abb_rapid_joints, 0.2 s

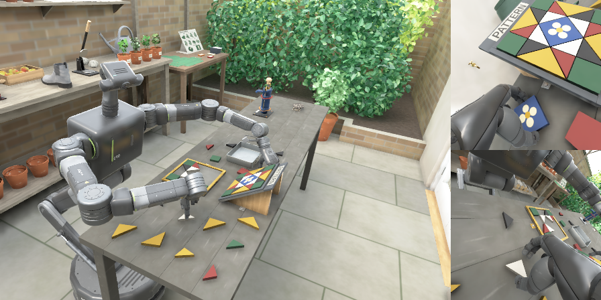R joints 98 31 -87 82 124 -84 -79, 477 -78 39, 0 0 -100, -63 77 0, 44, tips 15 17 124, 23 77 125, 6 76 125, -10 40 66, -21 39 59. L joints 100 53 -96 62 111 -52 -30, 652 377 14, 0 0 -100, -84 54 0, 64, tips 15 -7 124, 24 -86 125, 6 -87 125, -10 -40 62, -21 -39 56. Torso joints 183. Base. Camera 960 -853 823, -35 80 -48, 90 43 7
T_ROB_R: MoveAbsJ [97.5,30.7,-87.0,82.0,124.4,-84.4,-79.2], vmax, fine, tool0;
T_ROB_R: g_MoveTo 44.0;
T_ROB_R: Set_thumb [15.2,17.4,124.0];
T_ROB_R: Set_index [23.5,76.5,125.3];
T_ROB_R: Set_middle [6.5,76.2,125.4];
T_ROB_R: Set_ring [-10.3,40.5,65.7];
T_ROB_R: Set_little [-21.2,39.3,59.4];
T_ROB_L: MoveAbsJ [100.0,53.1,-95.9,62.4,110.6,-52.0,-30.2], vmax, fine, tool0;
T_ROB_L: g_MoveTo 64.3;
T_ROB_L: Set_thumb [15.5,-7.1,124.3];
T_ROB_L: Set_index [23.9,-86.3,125.3];
T_ROB_L: Set_middle [6.3,-86.5,124.8];
T_ROB_L: Set_ring [-9.6,-40.5,61.6];
T_ROB_L: Set_little [-20.5,-39.3,55.7];
Set_torso [183.2];
Set_base [0.0,0.0,0.0];

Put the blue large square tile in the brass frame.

T_ROB_R: MoveAbsJ [97.5,30.8,-86.9,82.2,124.4,-84.4,-79.2], vmax, fine, tool0;
T_ROB_R: Set_thumb [15.2,17.5,124.0];
T_ROB_R: Set_index [24.1,76.8,125.2];
T_ROB_R: Set_ring [-10.4,40.8,65.0];
T_ROB_R: Set_little [-21.4,39.4,58.8];
T_ROB_L: MoveAbsJ [101.7,53.3,-95.5,62.9,110.0,-53.8,-29.0], vmax, fine, tool0;
T_ROB_L: g_MoveTo 49.9;
T_ROB_L: Set_thumb [16.2,-22.3,123.3];
T_ROB_L: Set_index [23.5,-78.4,125.3];
T_ROB_L: Set_middle [6.2,-78.5,123.9];
T_ROB_L: Set_ring [-9.7,-40.5,59.5];
T_ROB_L: Set_little [-20.1,-40.0,54.3];
Set_base [0.1,0.2,0.0];
